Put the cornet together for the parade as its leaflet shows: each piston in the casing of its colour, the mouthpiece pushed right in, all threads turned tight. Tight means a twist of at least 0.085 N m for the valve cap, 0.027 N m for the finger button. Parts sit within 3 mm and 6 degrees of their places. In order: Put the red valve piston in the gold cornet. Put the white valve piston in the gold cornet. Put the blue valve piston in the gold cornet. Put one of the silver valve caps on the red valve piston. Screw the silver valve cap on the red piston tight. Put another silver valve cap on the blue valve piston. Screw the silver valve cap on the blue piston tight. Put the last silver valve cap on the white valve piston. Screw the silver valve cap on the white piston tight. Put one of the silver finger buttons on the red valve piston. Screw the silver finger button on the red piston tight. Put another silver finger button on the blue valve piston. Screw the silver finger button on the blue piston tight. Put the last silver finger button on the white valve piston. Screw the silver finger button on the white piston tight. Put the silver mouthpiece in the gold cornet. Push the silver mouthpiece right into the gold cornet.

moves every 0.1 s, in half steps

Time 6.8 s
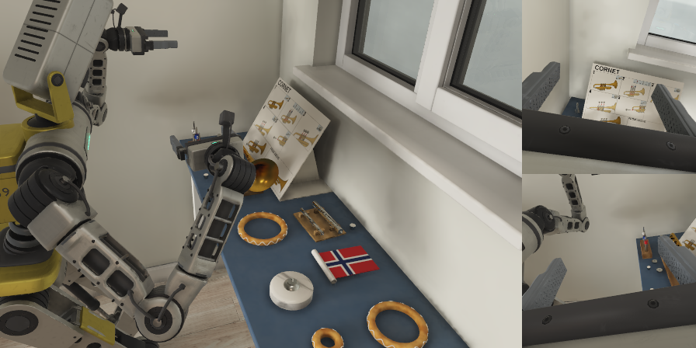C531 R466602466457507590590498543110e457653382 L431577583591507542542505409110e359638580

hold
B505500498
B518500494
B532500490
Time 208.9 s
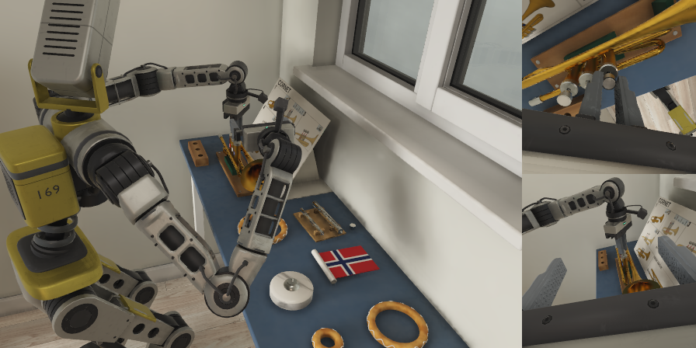C531 R498602487474507596597498526110e486653396 L482652565500600500457500410015e411607569

L500500500500610500500
L500500500500610500500
L500500500500610500500
L500500500498610500500
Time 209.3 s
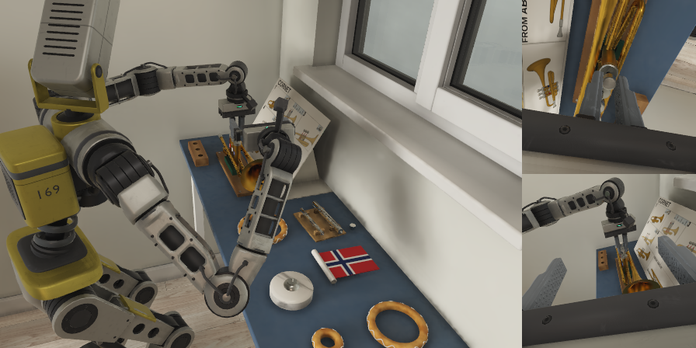C531 R498602487474507596597498526110e486653396 L482652565500600501404500471015e411606569

L502500500498610500500
L502500500500610500500
L500500500500610498500
L500500500500610498500
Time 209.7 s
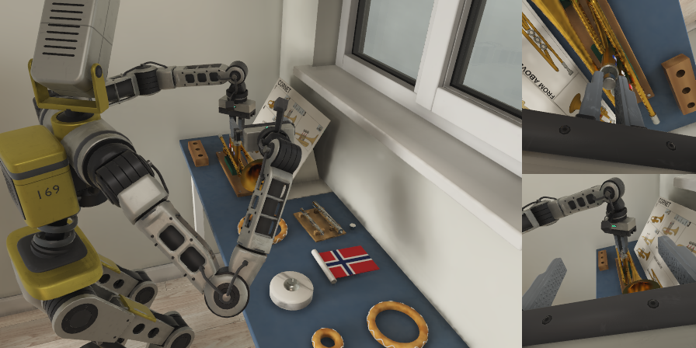C531 R498602487474507596597498526110e486653396 L482652565500600500414500551015e411606569

L500500500500610500500
L500500500500602500500
L500500500500564500500
L500500500500524500500
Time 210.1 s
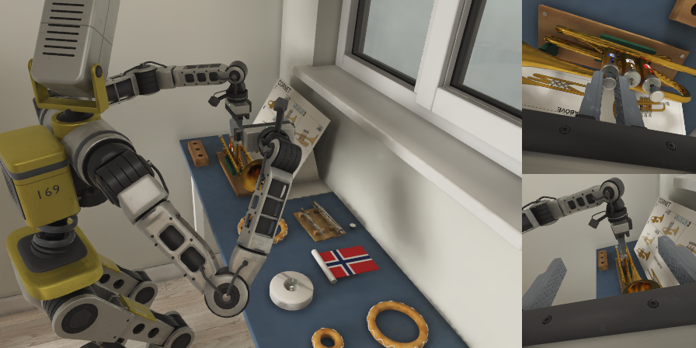C531 R498602487474507596597498526110e486653396 L483652565500600500465500594016e411605569

hold
hold
L500500500500502500510
L500500500500502500506
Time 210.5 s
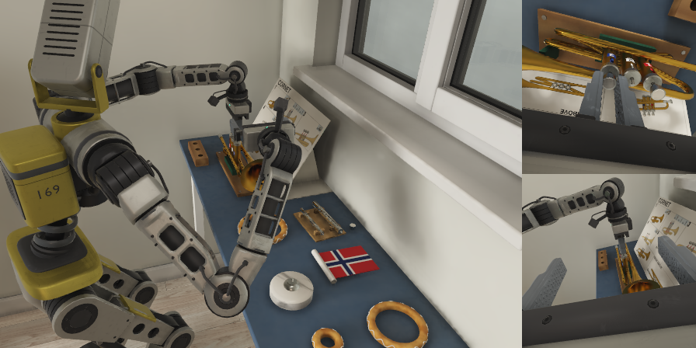C531 R498602487474507596597498526110e486653396 L483652565500600500467500595025e411605569

hold
hold
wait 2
L500500500500500500478
hold
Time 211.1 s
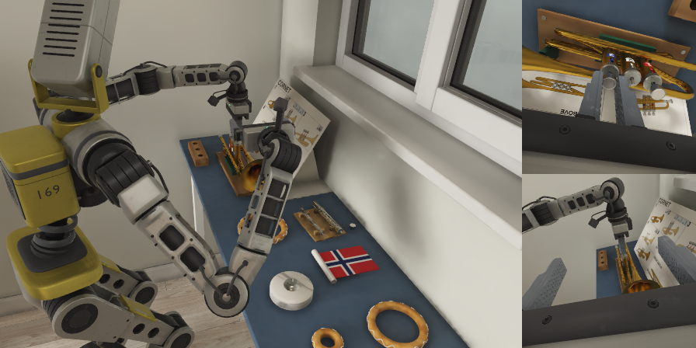C531 R498602487474507596597498526110e486653396 L483652565500600500468500595016e411605569

hold
hold
L500500500500512500500
L500500500500534500500
L500500500500538500500
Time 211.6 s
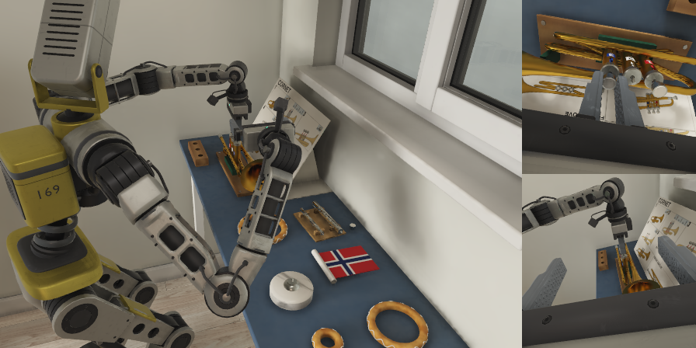C531 R498602487474507596597498526110e486653396 L483652565500600500479500598015e411605569

hold
L500500500500496500500
L500500500500476500500
L500500500500472500500
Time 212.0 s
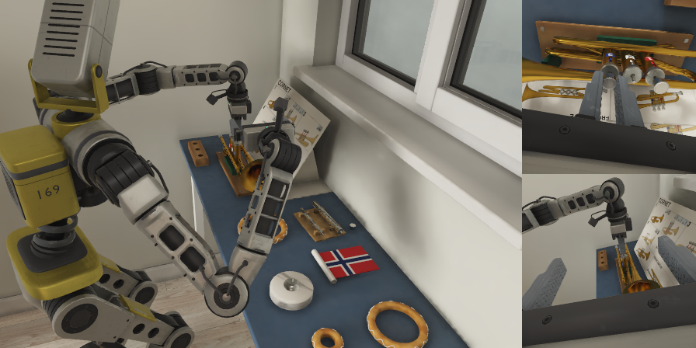C531 R498602487474507596597498526110e486653396 L483652565500600500479500598015e411605569

hold
hold
hold
L500500500500500500510
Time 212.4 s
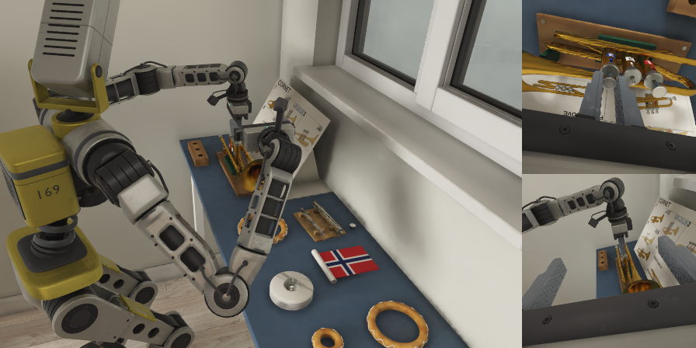C531 R498602487474507596597498526110e486653396 L483652565500600500473500596015e411605569

hold
hold
hold
L500486500
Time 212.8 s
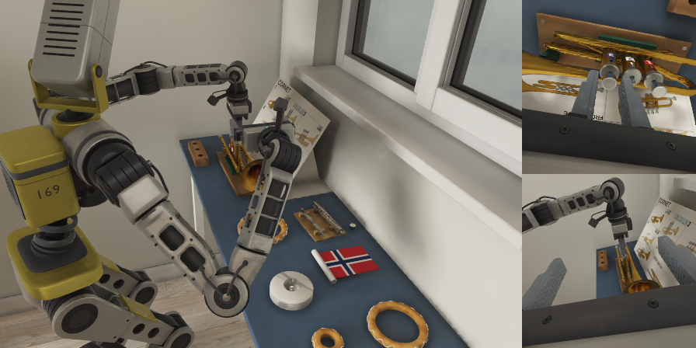C531 R498602487474507596597498526110e486653396 L483651565500600500473500596025e411605569

L500462500
L498450500498484502500
L496456501495456507500
L493468505492438510500
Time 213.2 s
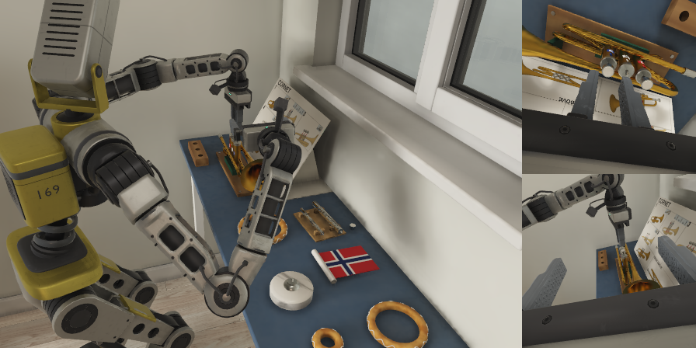C531 R498602487474507596597498526110e486653396 L482642565497600498453501588025e412601567

L486480513489430508500
L483490517487428506500
L484496515484428503500
L488498514484428501500
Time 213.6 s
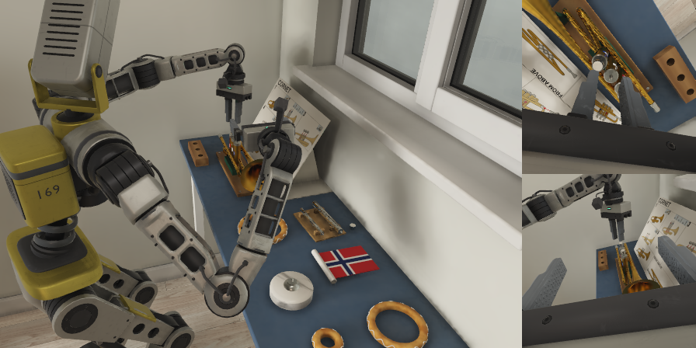C531 R498602487474507596597498526110e486653396 L479640568498599485414506550025e410601569

L488498514484428501500
L487498517484428501500
L487500519484428501500
L485500521484428499500
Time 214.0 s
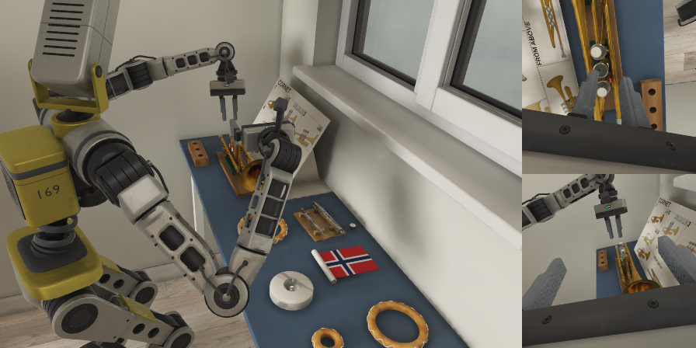C531 R498602487474507596597498526110e486653396 L476640572509596475400508497025e403603574

L486498523484428499500
L484498525482428501500
L484500525482428501500
L484500527484428499500
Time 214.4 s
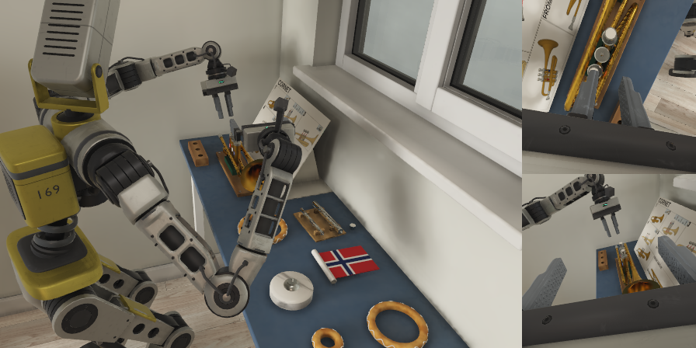C531 R498602487474507596597498526110e486653396 L473639577524593472417505445025e392606580

L484498527486428498500
L485498529489428496500
L489500530496428489500
L489500530502428486500
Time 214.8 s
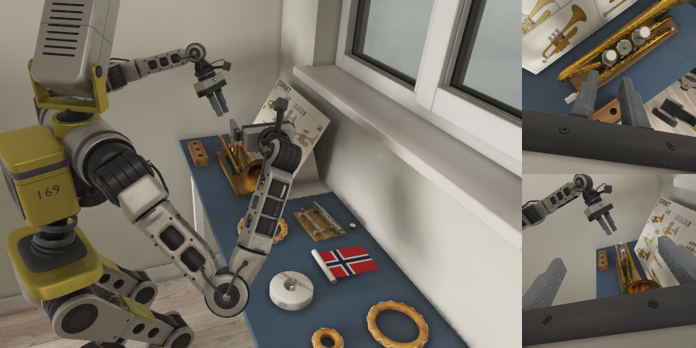C531 R498602487474507596597498526110e486653396 L470639583540590482452504412025e379609584

L487498531503428483500
L487498531503428483500
L486498533503428483500
L484498533503428483500
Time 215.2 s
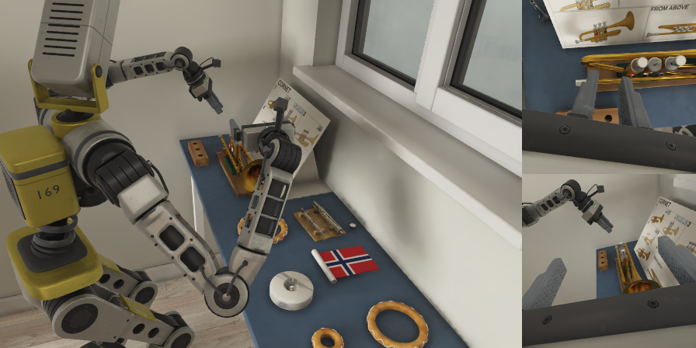C531 R498602487474507596597498526110e486653396 L467639591554583515512509401025e367609586

L482498534502428486500
L480498534501426484500
L478498534503426483500
L476498535503428485500
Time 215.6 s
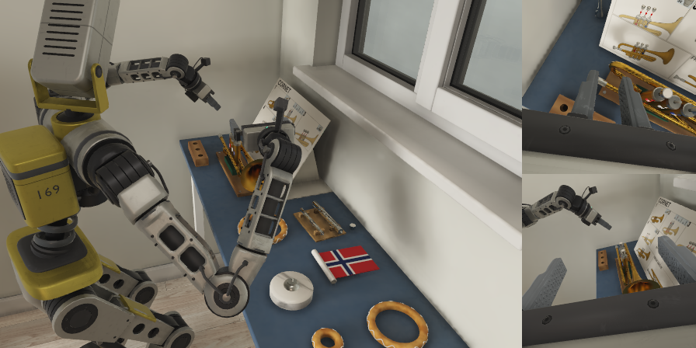C531 R498602487474507596597498526110e486653396 L462638599547576545563506423025e365610586

L477498532503430485500
L479498528503438485500
L481498520502452489500
L488498512501470494500
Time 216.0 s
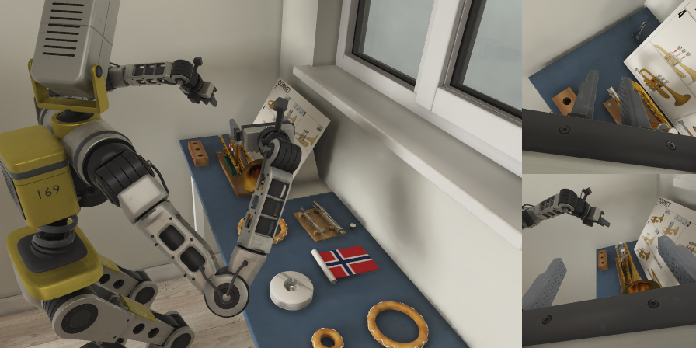C531 R498602487474507596597498526110e486653396 L458638604533571562588501452025e370611585

L497500505502486498500
hold
hold
hold
B500500498
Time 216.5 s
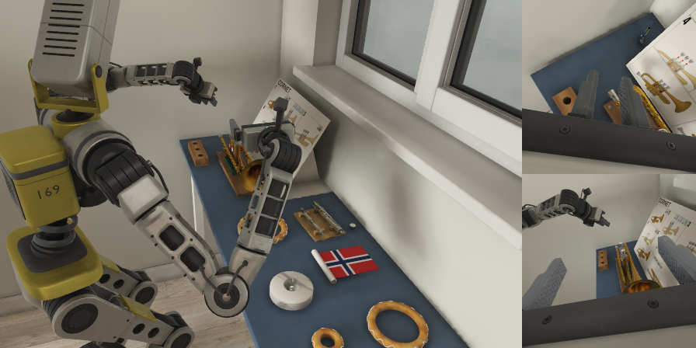C531 R498602487474507596597498526110e486653396 L457638604530570564591500458025e372611585

B499500492
B498500484
B497500475
B496500466
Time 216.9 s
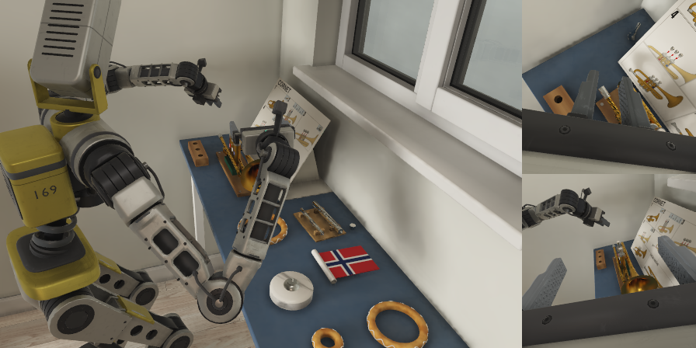C531 R499602482479507597598498522110e483653391 L463638601533570563589500454025e377611585

R500500498 L502500500 B495500459
R500500498500502500500 B494500452
L502500498500502500500 B493500445
B492501439
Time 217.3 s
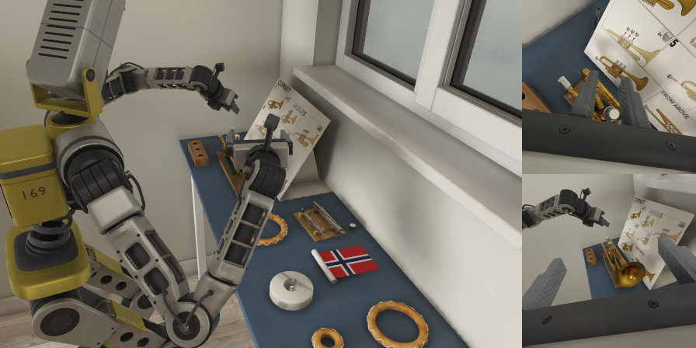C531 R499602467491507599600498509110e469653377 L478638589540571558582500443025e393611584

R500500498 B492501433
B491501429
B491500425
B490500422
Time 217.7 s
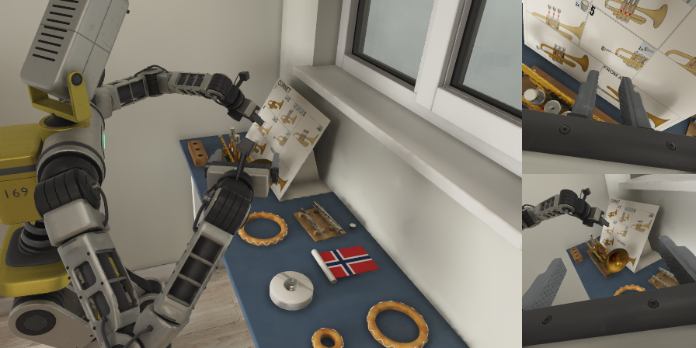C531 R494602439515507599599498485110e446653359 L503638562553571547566500425025e416611579

B490501420
R500500500 B490501419
L500498500 B490501419
B490501420
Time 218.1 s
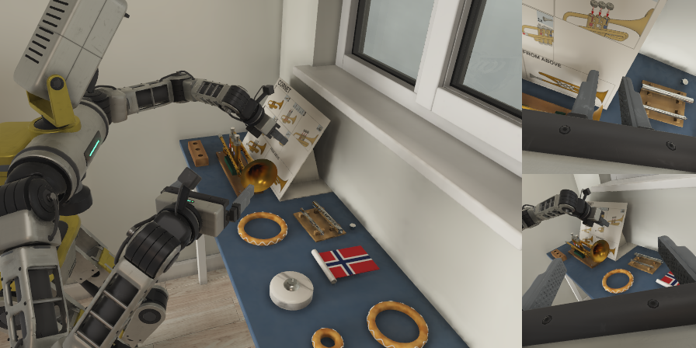C531 R481602411539507592592498461110e416653346 L520638529563571533546500411025e441611566

B490501421
B491501423
B491500427
B492500432
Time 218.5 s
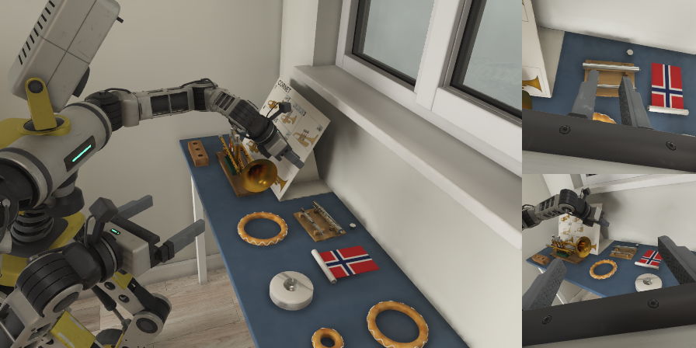C531 R464602389559507580580498441110e385653341 L529638494569571517524500403025e461611549

B492500437
L500502502 B493501443
B494501449
B495500456
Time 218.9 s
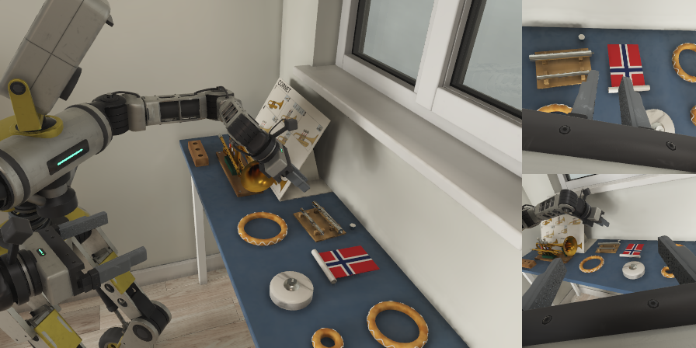C531 R447602375573507568569498427110e361653342 L530638467571571504506500400025e473611533

B495500464
R502500500 B496500472
L500500502 B498500480
L500500502 B499500489
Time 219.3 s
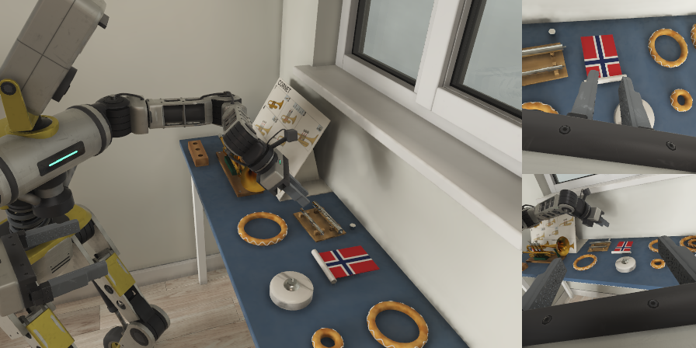C531 R438602369579507561562498421110e349653344 L529638453571570498497500400025e478611524

R502500502500498500500 L501500504
hold
hold
L500500498
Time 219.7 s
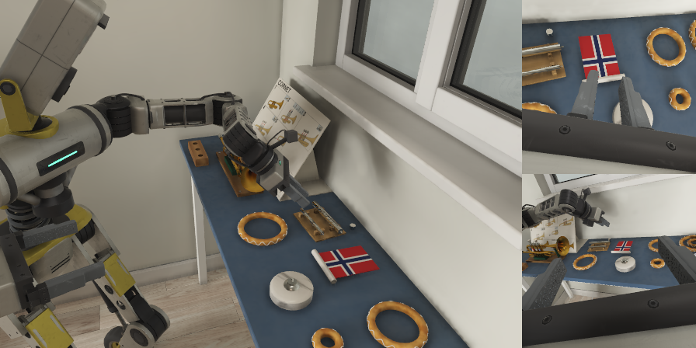C531 R438602369578507562562498421110e349653344 L529638453571571497496500400025e478611524

hold
hold
L512502512
L527506528500498500500
L547526547500496500500
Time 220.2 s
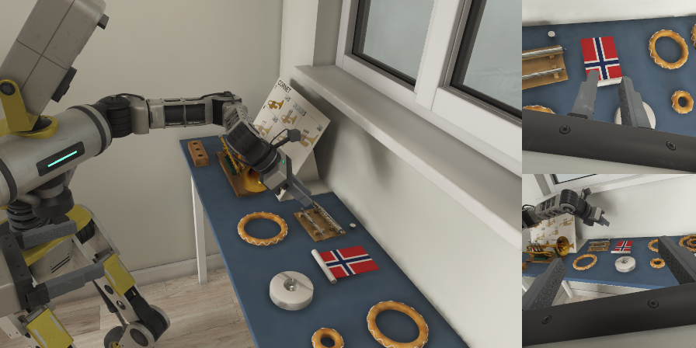C531 R438602369578507562562498421110e349653344 L532638456571571498497500400025e477611526

L561548560500494500500
L569558567500492500500
L571558567500494500500
L571558567500494500500
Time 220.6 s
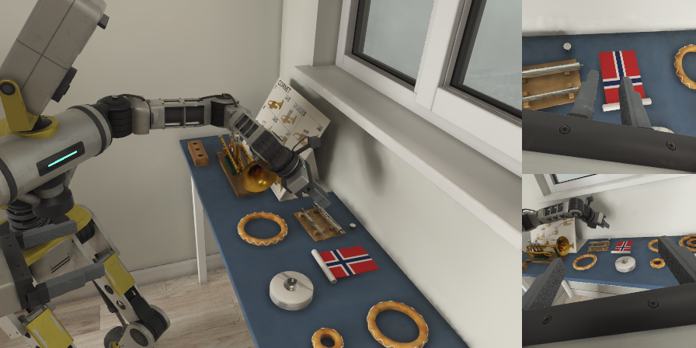C531 R438602369578507562562498421110e349653344 L546650469571571501502500400025e474616533

L569560569500494498500
L569560569500494498500
L566564565500494500500
L558572555500494500500e504516487
